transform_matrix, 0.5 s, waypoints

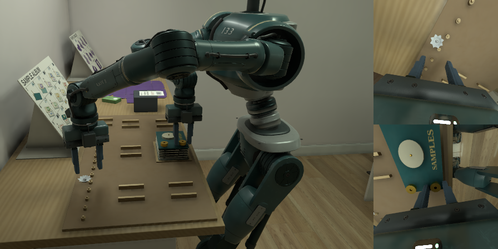R 243 46 73, 0 0 -100, -100 -10 0, 33. L 529 198 74, 0 0 -100, -95 -32 0, 50. Base. Camera 414 1057 527, -17 -92 -36, -99 17 3
right matrix: 0.095 -0.995 0.004 0.243 -0.995 -0.095 0.002 0.046 -0.001 -0.004 -1.000 0.073; gripper: 0.033
left matrix: 0.320 -0.947 0.001 0.529 -0.947 -0.320 -0.005 0.198 0.005 0.000 -1.000 0.074; gripper: 0.050
base: 0.000 0.000 0.000

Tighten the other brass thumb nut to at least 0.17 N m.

right matrix: 0.938 -0.347 0.002 0.243 -0.347 -0.938 0.005 0.046 0.000 -0.005 -1.000 0.075
